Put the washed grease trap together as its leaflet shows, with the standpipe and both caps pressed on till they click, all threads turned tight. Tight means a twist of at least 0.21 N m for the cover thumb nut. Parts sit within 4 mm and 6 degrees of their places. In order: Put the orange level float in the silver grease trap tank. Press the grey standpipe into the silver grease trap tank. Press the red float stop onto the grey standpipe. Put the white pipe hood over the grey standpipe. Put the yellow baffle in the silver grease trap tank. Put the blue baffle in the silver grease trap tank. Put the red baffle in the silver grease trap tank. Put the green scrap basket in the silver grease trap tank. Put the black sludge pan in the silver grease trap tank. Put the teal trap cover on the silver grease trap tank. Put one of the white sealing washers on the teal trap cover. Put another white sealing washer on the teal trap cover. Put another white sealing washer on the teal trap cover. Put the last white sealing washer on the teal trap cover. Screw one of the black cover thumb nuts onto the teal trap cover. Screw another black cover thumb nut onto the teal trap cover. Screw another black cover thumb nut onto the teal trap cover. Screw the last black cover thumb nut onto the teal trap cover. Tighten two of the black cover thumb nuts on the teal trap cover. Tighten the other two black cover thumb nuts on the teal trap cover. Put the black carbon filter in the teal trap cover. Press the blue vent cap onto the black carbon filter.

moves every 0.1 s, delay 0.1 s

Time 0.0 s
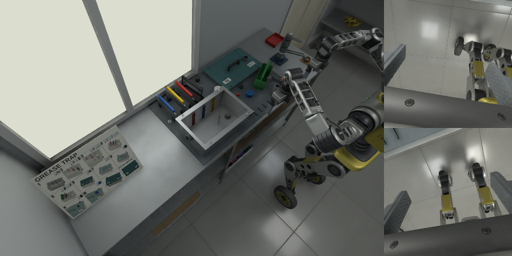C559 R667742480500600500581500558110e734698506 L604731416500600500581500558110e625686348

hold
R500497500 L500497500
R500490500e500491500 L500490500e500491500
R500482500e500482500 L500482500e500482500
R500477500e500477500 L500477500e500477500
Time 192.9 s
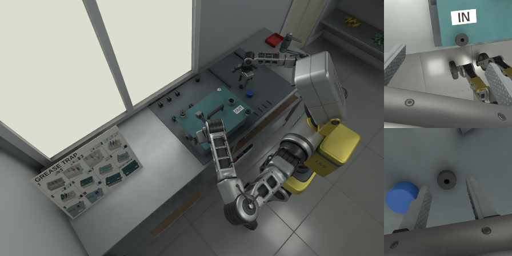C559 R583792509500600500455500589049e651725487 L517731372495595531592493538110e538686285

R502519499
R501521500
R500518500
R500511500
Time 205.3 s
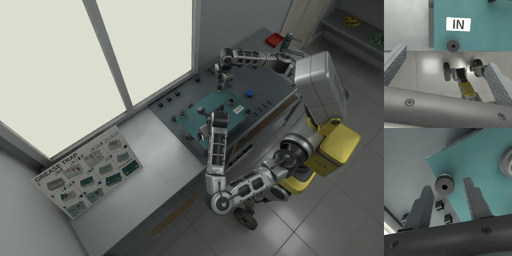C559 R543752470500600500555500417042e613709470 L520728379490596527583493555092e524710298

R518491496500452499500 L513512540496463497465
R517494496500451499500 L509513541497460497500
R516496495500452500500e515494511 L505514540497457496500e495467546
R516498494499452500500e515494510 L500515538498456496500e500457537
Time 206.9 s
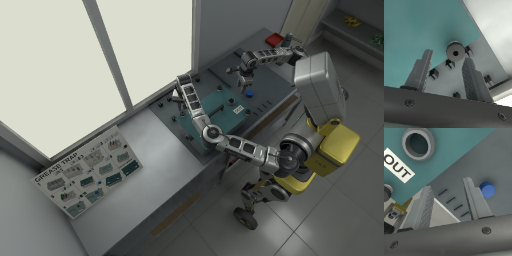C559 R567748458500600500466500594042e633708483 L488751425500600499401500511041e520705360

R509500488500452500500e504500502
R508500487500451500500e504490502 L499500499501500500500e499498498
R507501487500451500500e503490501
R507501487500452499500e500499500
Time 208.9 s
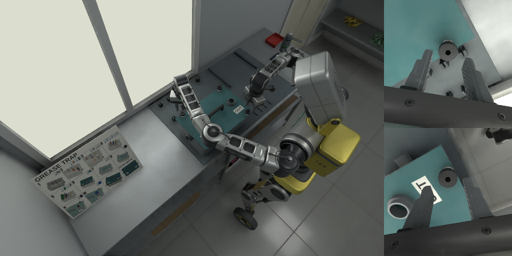C559 R576751429500600500544500410042e626708480 L487751425500600500400500508041e520705361

hold
hold
R500510500 L500510501
R501520500 L500519501
R501523500 L500522501
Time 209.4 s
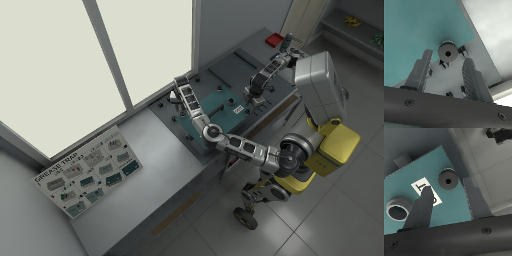C559 R576754429500600500544500410042e626709480 L487754425500600500400500508041e520706361

R500520500500504500479 L499519500500503500479
R500512500500522500500e502503501 L500512500500522500500
R500506501500543500500 L500506500500542500500
R500505501500553499500 L500505500500552500500
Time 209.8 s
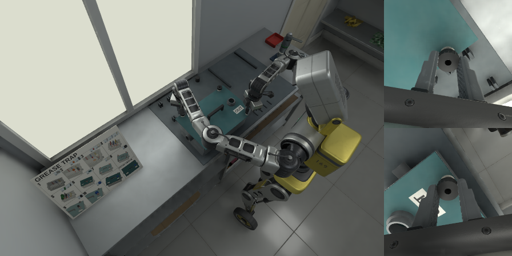C559 R577760429499600500523500403026e627712480 L487759425500600500404500530026e520709361

R500505500500554499500 L499505500500554500500
R500505500500555500490 L499505500499554500490
R500505500499555500500e500501500 L499505500499554500500
R500505500499555500500e501500501 L499505501500554500500e500500500
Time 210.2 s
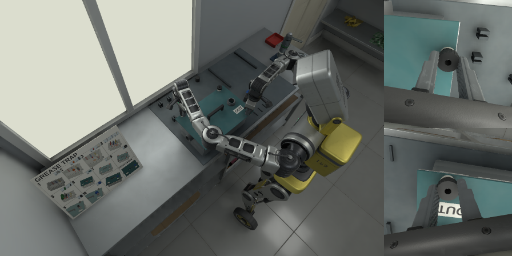C559 R577760429499600500446500416026e627713480 L487759425500600500454500589026e520709361

R500505500499555500500e501502500 L499505501500554500500e501497500
R500505500499554500500e501503500 L499505501500554500500
R500505500499554500500e501504500 L499505501500554500500
R500505500499555500500e499502499 L499505501500554500500
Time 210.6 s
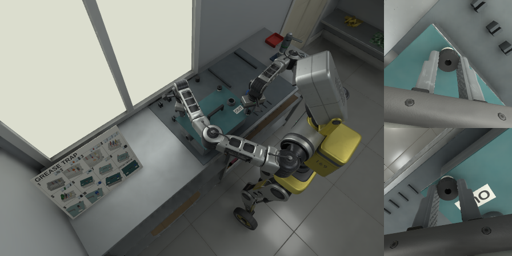C559 R577760429500600501402500480026e627712480 L487760425500600500531500595026e520708361

R500505500499555500500 L499505501500554500500
R500505500499555500500 L499505501500554500500
R500505500499555500500 L499505501500554500500e500500499
R499505500499555500500 L499505501500554500500e500499500
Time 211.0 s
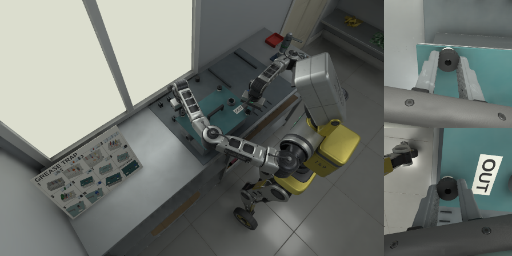C559 R577760429500600501418499557026e627712480 L487760425500600500590500545026e520709361

R499505500499554500500 L500505501500554500500e500499500
R499505500499554500500 L500505501500554500500
R499505500499555500500 L500505501500554500500
R499505500499555500500 L500505501500554500500
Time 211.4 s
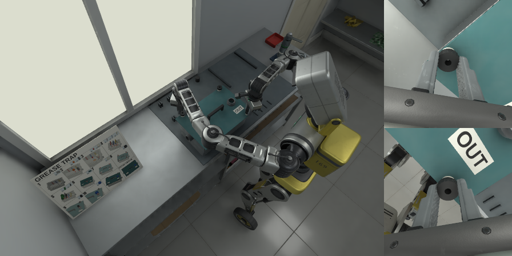C559 R577760429500600500484500599026e627712480 L487760425500600500595500467026e520708361

R499505501500555500500 L500505501500554500500
R499505501500555500500e500503500 L500505501500555500500e500500499
R499505501499555500500e502503501 L500505501500555500500e499499498
R499505501500555500500e503502502 L500505501500554500500e501500499
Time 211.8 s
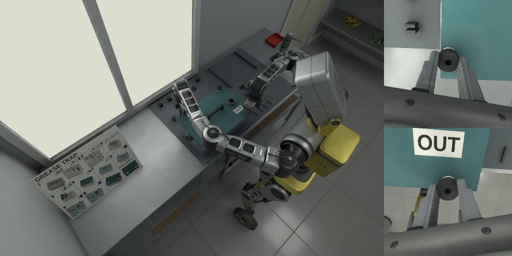C559 R577760429500600500561500580026e627713480 L487760425500600500542500409026e520709361

R499505501500555500500 L500505501500554500500
R499505501500555500500 L500505501500554500500
R500505501500555500500 L500505501500554500500
R500505501500555500500 L500505501500554500500
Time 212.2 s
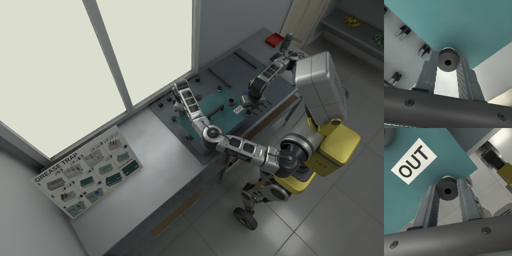C559 R577760429500600500599500511026e627713480 L487760425500600500465500406026e520709361

R500505501500547500510 L500505501500547500510
R500505501500509500500e501505500 L500505500500509500500e500499499
R499504500500469500500e500498501 L500502501500468500500e499498499
R500500499500449501500 L500498500500448500500
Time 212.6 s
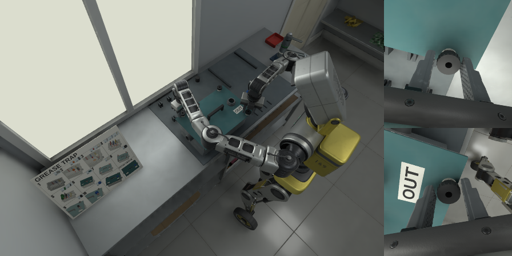C559 R577762429501600500597499476036e627715480 L487761425500600500435500424036e520709361

R500499500500444501500 L500499500500445500500
R500499501500444500500 L500500500500444500500
R500500500500444500500 L500501500500444500500e500499499
R500500499500444500500 L500501499500444500500
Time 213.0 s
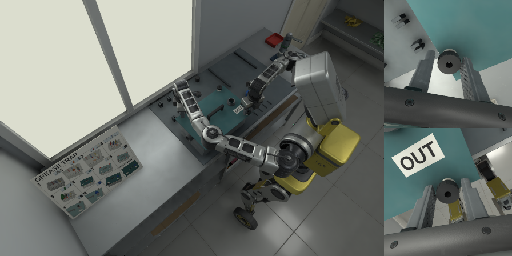C559 R577761429500600500584500555036e627714480 L487761425500600500512500401036e520710361

R500501500500444500500 L500500500500444500500
R500501500500444500500 L500501500500444500500e499500499
R500500500500444500500 L500500500500444500500
R500500500500444500500 L500500500500444500500
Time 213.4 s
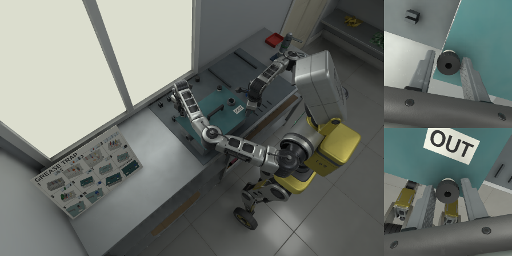C559 R577761429500600500516500599036e627714480 L487761425500600500582500442036e520709361

R500500500500444500500 L500500500500444500500
R500500500500445500500e500501500 L500500500500444500500e500498500
R500500500500445500500e500497500 L500500500500445500500
R500500500500444500500 L500500500500445500500
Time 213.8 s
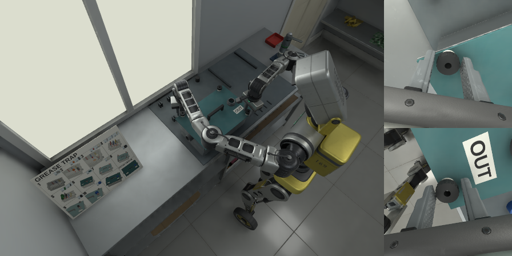C559 R577761429500600500438500578036e627714480 L487761425500600500598500522036e520709361

R500500500500444500500 L500501500500444500500
R500501500500444501500 L500501500500444500500
R500500500500444501500 L500500500500444500500
R500500500500444500500 L501500500500444500500e499499499
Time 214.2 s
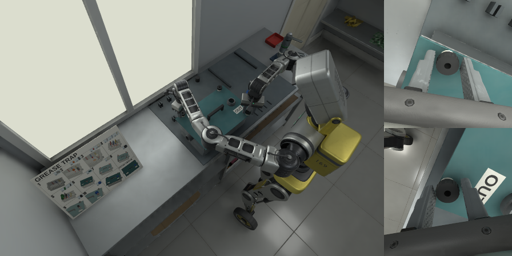C559 R577762429500600500400500506036e627713480 L487761425500600500550500587036e520710361

R500500500500444500500e498497499 L500500500500444500500
R500500500500444500500 L499500500500444500500e501497500
R500499500500444500500 L500499500500444500500
R500500500500444500500 L500499500500444500500
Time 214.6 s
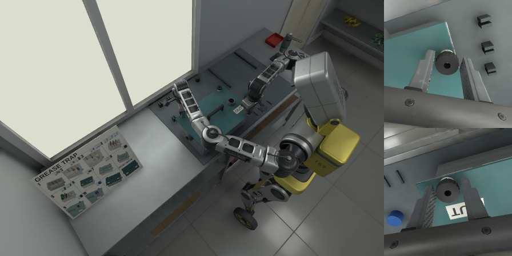C559 R577761429500600500428500430036e627713480 L487761425500600500469500595036e520709361

R500501500500445500500 L501502500500444500500
R500500500500445501500 L500501500500444500500
R500500500500444501500 L500500500500445500500
R500500500500444500500 L500499500500445500500e499499498
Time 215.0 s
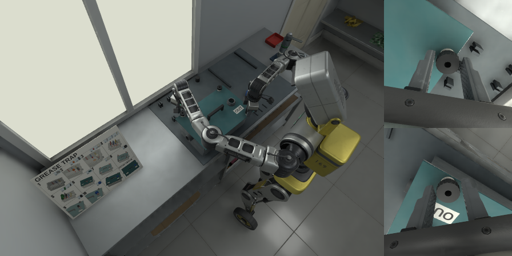C559 R577761429500600500503500400036e627713480 L487761425500600500409500541036e520710361

R500500500500448500500 L500500500500448501500
R500500500500467500500 L499500500500467501500
R500500500500488500500 L500500500500488500500
hold
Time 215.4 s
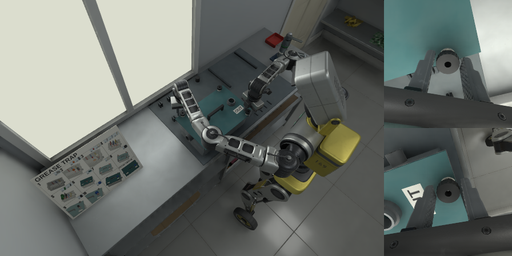C559 R577761429500600500559500419036e627713480 L487761425500600500401500483036e520710361

hold
R500501500500523500485e500497500 L500500500500523500485
R500501500500546500500 L500500500500546500500
R500500501500555500500 L500501500500555500500
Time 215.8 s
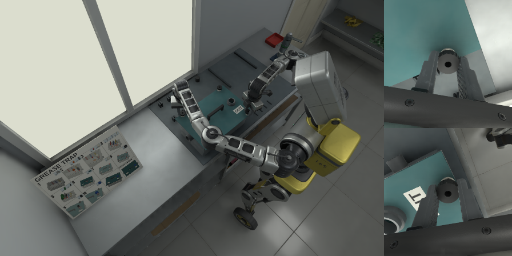C559 R577762429500600500540500408027e627713480 L487761425500600500400500505026e520710361

R500500501500556500500 L500501500500556500500e499498499
R500500501500556500500 L499500500500556500500
R500500500500556500490 L499500500500556500490
R500500500500556500500 L499500500500556500500
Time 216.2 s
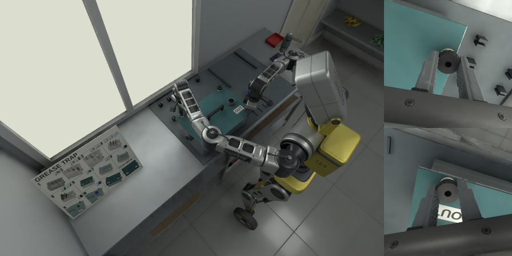C559 R577762429500600500459500409026e627713480 L487761425500600500436500577026e520709361

R500500500500556500500e501498501 L499500500500556500500
R500500500500556500500 L499500500500556500500
R500500500500556500500 L499500501500556500500
R500500500500556500500 L499500501500556500500e500498501
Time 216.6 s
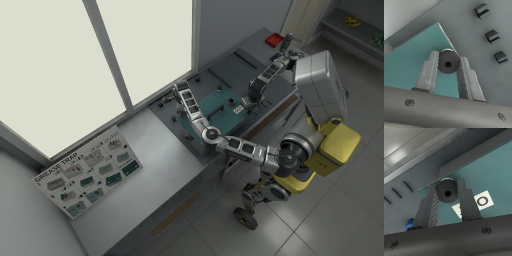C559 R577762429500600500405500469026e627713480 L487761425500600500515500599026e520710361

R500500500500556500500 L499500501500556500500
R500500500500556500500e501498501 L499500501500555500500
R500500500500556500500 L499501501500555500500
R500500500499556500500 L499501501500556500500
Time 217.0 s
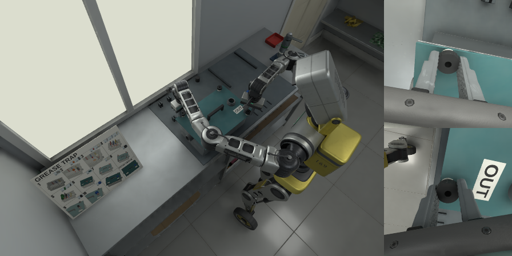C559 R577762429500600500413499550026e627713480 L487761425500600500583500556026e520709361

R500500500499556500500 L499501501500556500500
R500500500500556500500e499498500 L499500502500556500500
R500500500500556500500 L500500502500556501500e500498500
R500500501500556500500 L500500502500556501500
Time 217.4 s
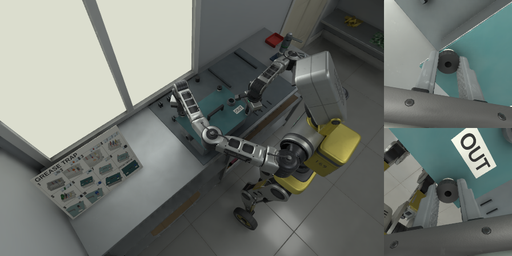C559 R577762429500600500478500598026e627713480 L487761425500600500597500477026e520710361

R500500500500556500500 L500500502500556500500
R499500501500556500500 L500500502500556500500
R500500501500556500500e500503500 L500500501501556500500e500498499
R500500501500556500500 L500500501501556500500
